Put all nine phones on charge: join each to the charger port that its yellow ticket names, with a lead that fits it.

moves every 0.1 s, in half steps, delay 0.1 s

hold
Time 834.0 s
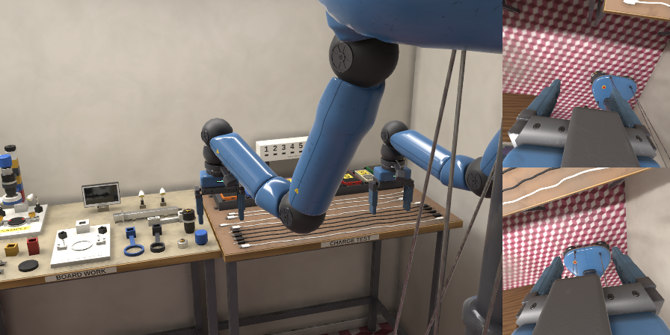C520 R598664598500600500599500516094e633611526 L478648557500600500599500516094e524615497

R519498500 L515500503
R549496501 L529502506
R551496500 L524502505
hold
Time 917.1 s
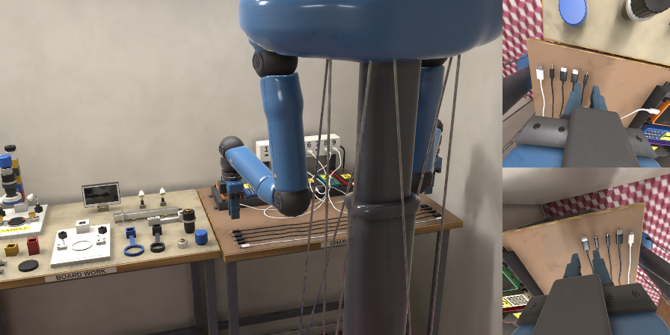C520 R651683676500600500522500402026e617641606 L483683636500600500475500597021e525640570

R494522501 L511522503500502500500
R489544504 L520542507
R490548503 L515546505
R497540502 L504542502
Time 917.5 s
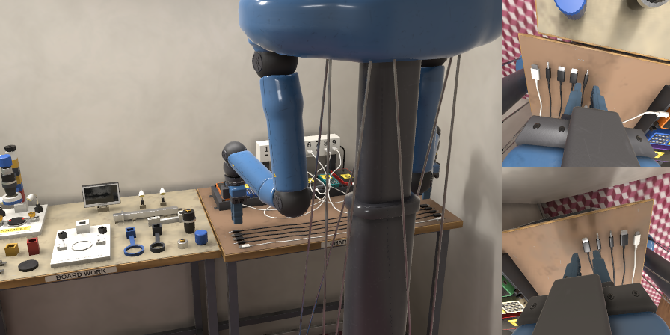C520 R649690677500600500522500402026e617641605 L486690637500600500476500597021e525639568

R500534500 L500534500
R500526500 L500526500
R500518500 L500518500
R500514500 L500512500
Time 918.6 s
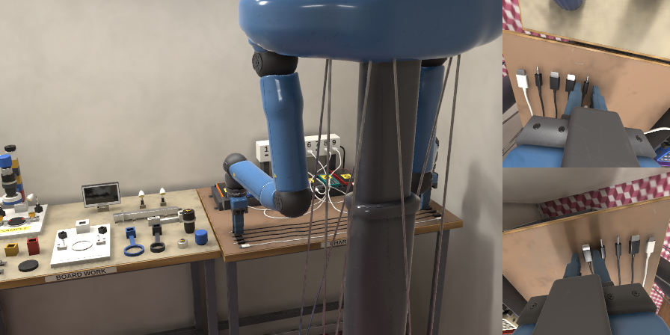C520 R649697677500600500522500402026e617641604 L486697637500600500476500597021e525639567

hold
hold
L500500500
hold
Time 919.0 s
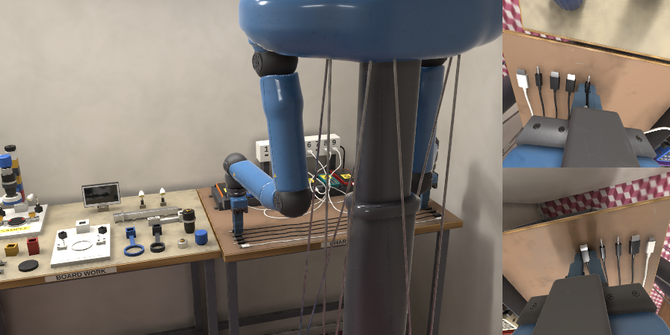C520 R649697677500600500522500402015e617641604 L486697637500600500476500597008e525639567

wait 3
L498502501
hold
hold
R496486500 L506474506500504500500
R490470503500498500500 L513450511500510500500
R479464508500494500500 L525446518500522500500
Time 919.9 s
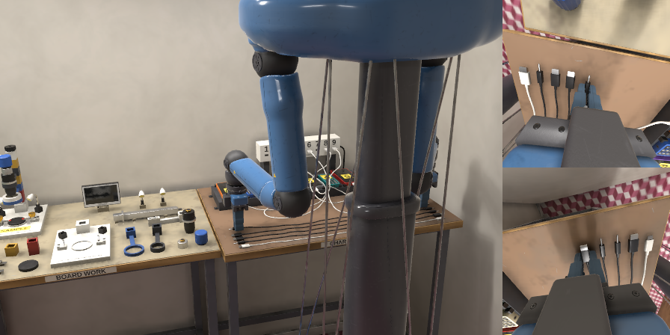C520 R648694677500600500523500403015e617641604 L487692639500600500480500598008e524639568

R468464509500490500500 L533456525499532498500
R459466513500484500500 L538464529499534498500
R453470514500480500500 L542472531500536500500
R449476516500480500500 L545478534500536500500
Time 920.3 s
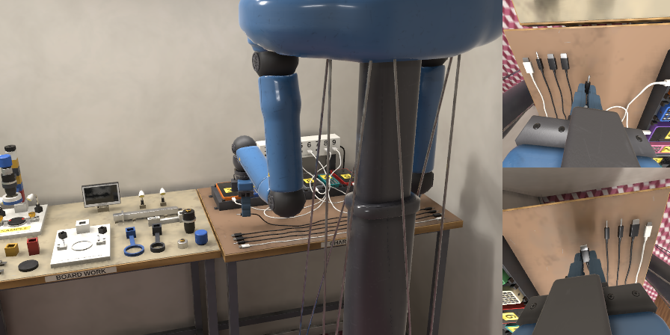C520 R640687680501600500533500406015e618641604 L495684645500600500505500600008e520640570

R447480517500480500500 L546482535499536498500
R447482517501480502500 L547484537501536497500
R447482517499480503500 L547488537502536499500
R445486516499482503500 L547490537500536500500
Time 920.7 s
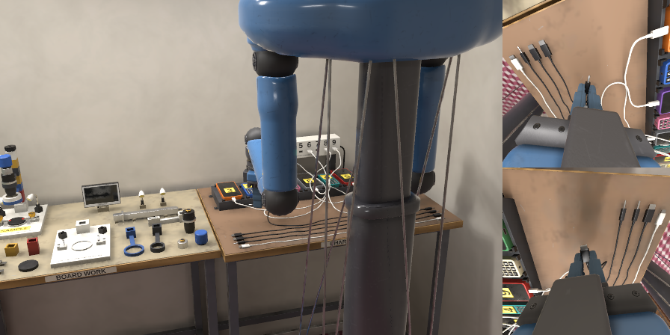C520 R628683684501600500547500412015e619641606 L506680652500600500532500595008e516641576

R445488516500482500500 L549492536500536500500
R446488518500480500500 L549492536501536497500
R446488518501480502500 L547494537501536497500
R445490516501480502500 L547496537500534500500
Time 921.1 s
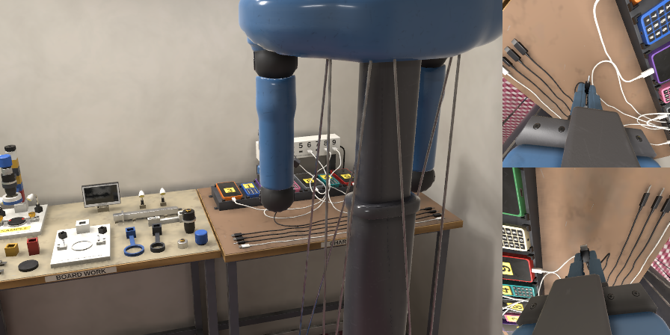C520 R616680688501600500560500420015e620641610 L516679660500600500557500582008e515641584

R445490516500480500500 L547496537500534500500
R445490516498480501500 L547498540500536500500
R445492516499480503500 L545500541500536500500
R445492516501480502500 L545502541502536499500
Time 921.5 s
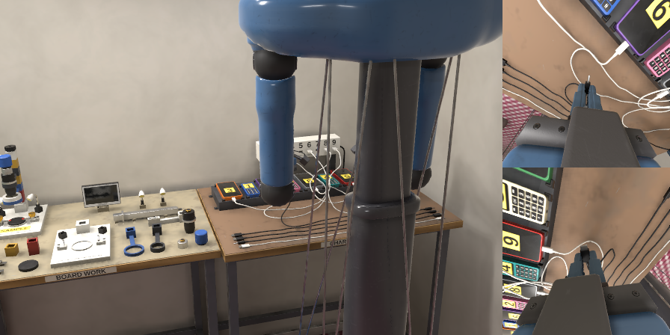C520 R604678691500600500571500430015e619641616 L527678669499600500577501564008e516641593

R444492519500480500500 L545506541501536497500
R447494517500482500500 L542510543499536498500
R449494516500482500500 L538512545500536500500
R454494513501484502500 L534520545502536499500
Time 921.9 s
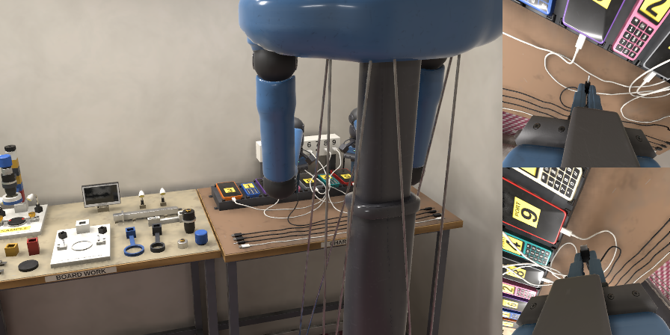C520 R592677695501600500581500441015e616641622 L536681678500600499592500540008e519640603

R462496511501486502500 L526526545502532499500
R468496509500490500500 L516532539500522500500
R476496507500492500500 L508532533500512500500
R488498503 L501520518
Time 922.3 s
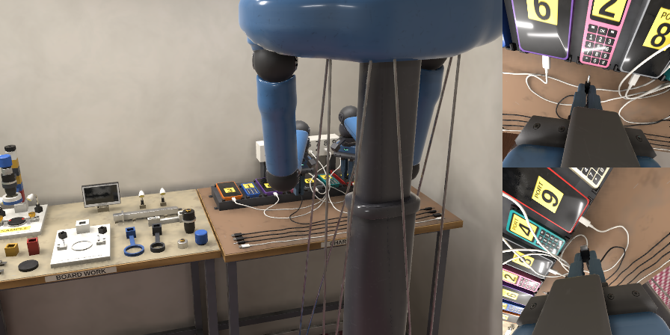C520 R585676698501600501586500448015e613640626 L540687687500600499597500523008e521638611

L499506505
hold
hold
R500500500
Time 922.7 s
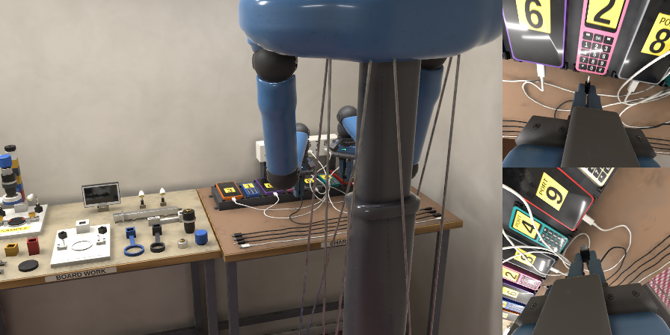C520 R584676698500600501586500449015e613640626 L540688688500600500597500523008e521637611

hold
L499500503
L499500505
L499498510503500501500
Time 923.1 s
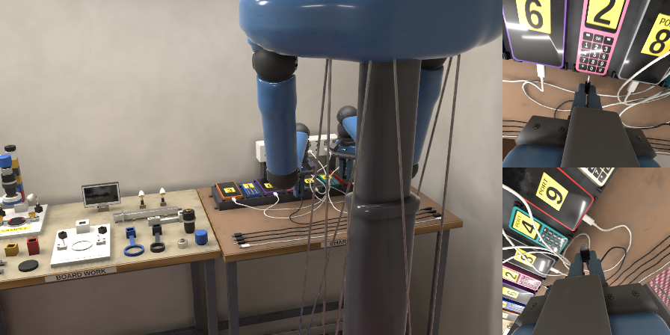C520 R584676698500600501586500449015e613640626 L540688689500600499597500523008e521637611

L498498513
L496498514
L495498515
L496500516
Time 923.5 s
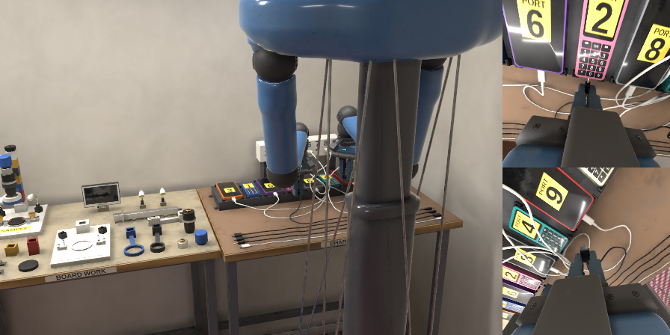C520 R584676698500600501586500449015e613640626 L539688691500600500597500523008e522637613

L495500519
L496500521503500501500
L495500526505500501500
L495500526
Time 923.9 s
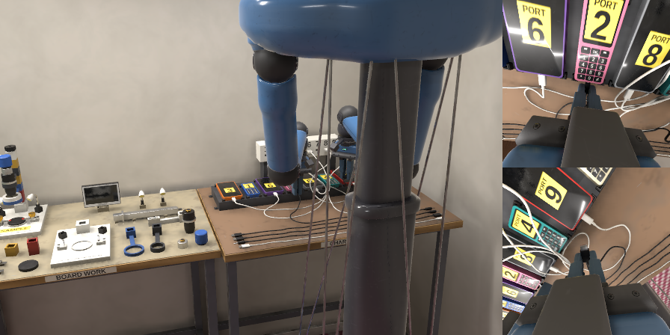C520 R584676697500600501586500449015e613640626 L539688693500600500597500523008e522636616

hold
hold
L497500511504500500500
L499500503
L501500497503500501500
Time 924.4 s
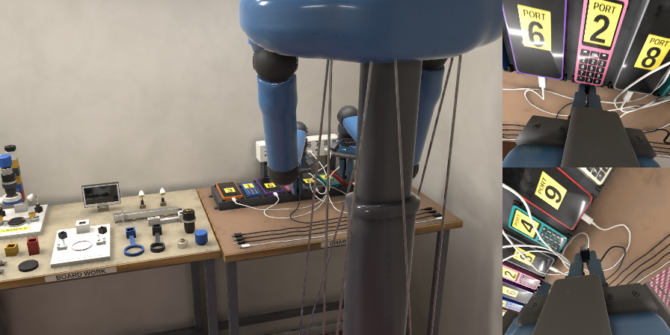C520 R584676697500600501586500449015e613640626 L539688693500600500597500523008e522636615

L501500495500500500500
L501500495
hold
hold
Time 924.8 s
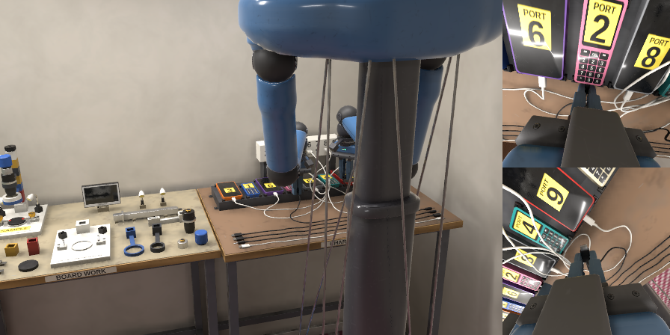C520 R584676698500600501586500449015e613640626 L539688693500600501597500523008e522636615

hold
L502500496500500500513
hold
hold
hold
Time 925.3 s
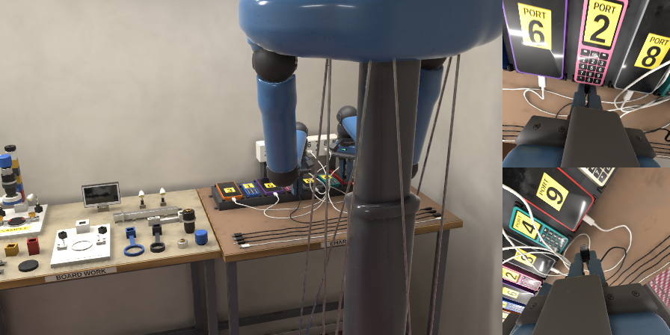C520 R584676698500600501586500449015e613640626 L539688692500600501597500523021e522636614

hold
hold
L501472497500496500500
R494498501500498500500 L498446492500492500500
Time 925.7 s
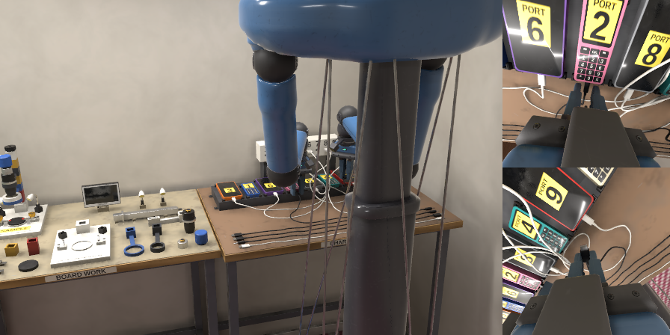C520 R584676698500600501586500449015e613640626 L539688692500600501597500523021e522636614

R470490504500488500500 L482448481500482500500
R441484510500478500500 L463468469497470499500
R416480515498472501500 L450484462497466499500
R402476519498468501500 L447492462500466500500
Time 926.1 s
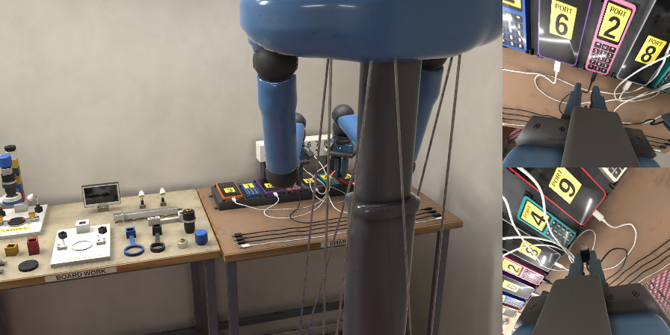C520 R576674699500600501591500459015e608638632 L534678687500600500592500539021e519638610

R398476523500464500500 L446498460500466500500
R400476527500464500500 L445500458498466501500
R402476530501466502500 L445500458498464501500
R404478534501466502500 L446502460500464500500
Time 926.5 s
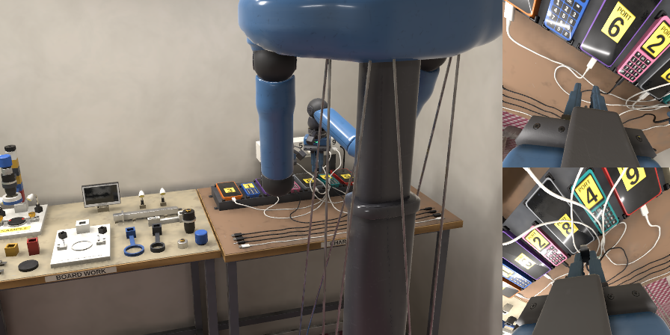C520 R553669705501600500599499484015e596632644 L522678679500600500579500562021e516640601

R407480539498464501500 L446504460500466500500
R409482547498464501500 L447504462498468501500
R418486558501466502500 L454504465498470501500
R431492564501470502500 L461502470500474500500
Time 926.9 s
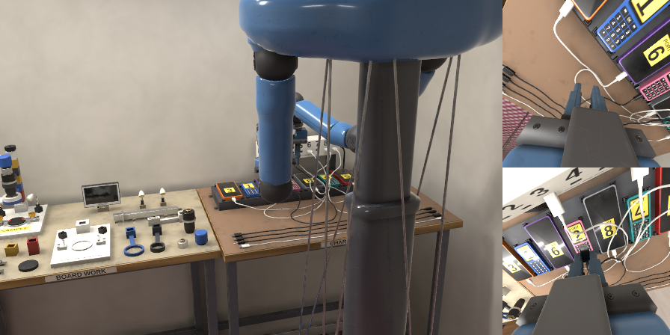C520 R533665714501600499599499511015e581619656 L510678670500600500560500580021e514641593

R453496562501480502500 L478502483500486500500
R472500551501490502500 L494500494
R491500528
R502500511
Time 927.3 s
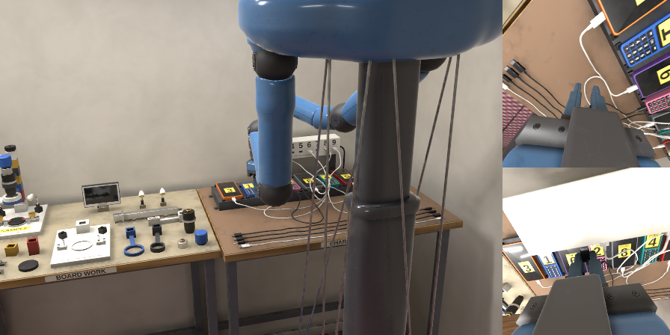C520 R524665726500600499597500524015e574607665 L506679667501600500553500585021e514641590

hold
hold
hold
hold
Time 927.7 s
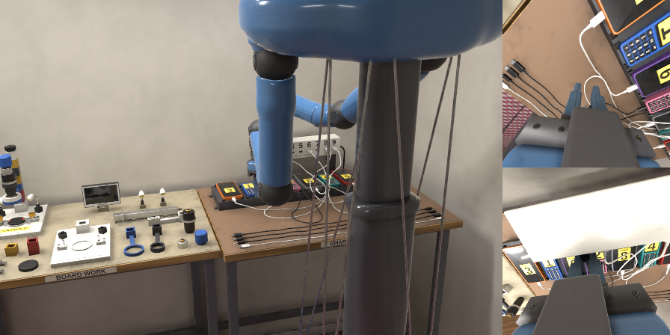C520 R524665727500600499597500524015e575608665 L506679667500600500553500585021e514641591

R498500504
R495498508502502499500 L500500500
R495498512
R496498516
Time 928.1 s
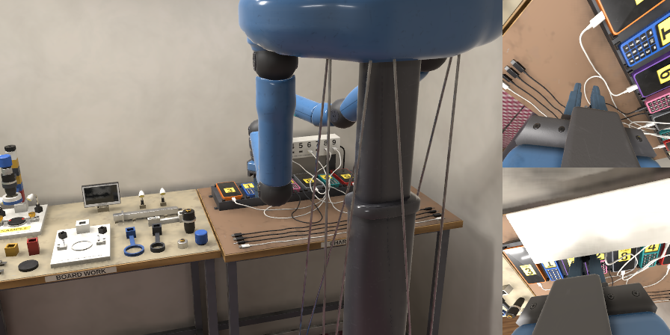C520 R523665728500600500597500523015e574606667 L506679667500600500553500585021e514641591

R497500518
R495500524503500501500
R492500530505500501500
R492500533508500502500
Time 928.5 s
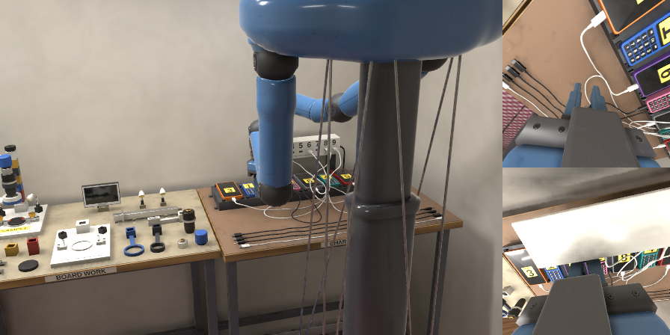C520 R523664729501600499597499523015e572601669 L506678666500600500553500585021e514641590

R492500533
hold
hold
hold
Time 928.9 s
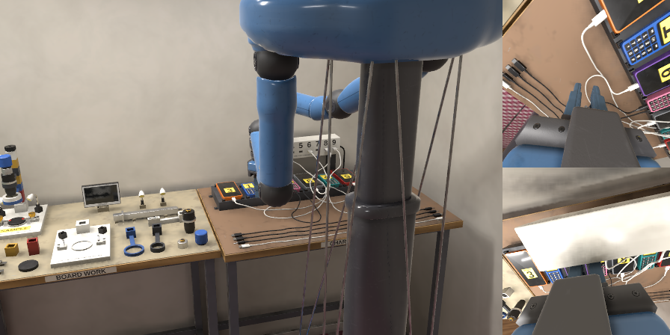C520 R523665730501600500597499523015e572600670 L506678666500600500553500585021e514641590

R496500516505500504500
R497500506504500502500
R500500500501500502500
R500500496
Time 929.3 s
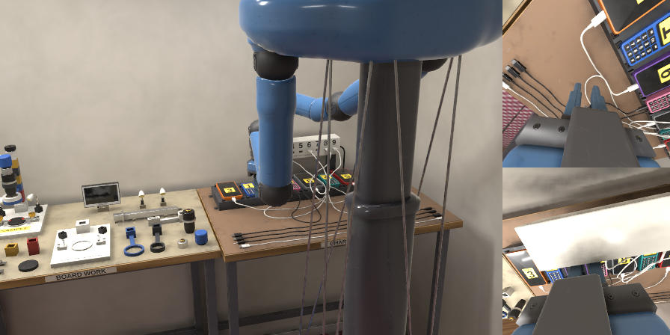C520 R523665731501600500597499523015e573603668 L506679667500600500553500585021e514641591

hold
hold
R501498497500500500511
hold
